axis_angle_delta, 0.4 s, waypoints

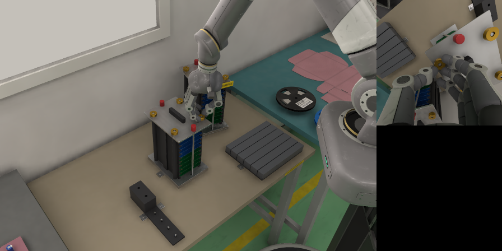R 491 -283 1024, 7 1 -100, 97 22 7, 5, tips 0 -14 174, 30 13 177, 0 14 177, -30 5 174. Base. Camera 419 706 1826, 9 -75 -66, -99 -13 1

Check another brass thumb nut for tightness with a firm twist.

position: -0.6 0.3 0.0; rotation: 0.00 0.00 -1.00 27.8; gripper: 0.0; thumb: 0.0 1.1 -0.4; index: 0.0 -0.7 -0.3; middle: 0.0 -0.6 -0.3; ring: 0.0 0.0 0.0
base: 0.0 0.0 0.0
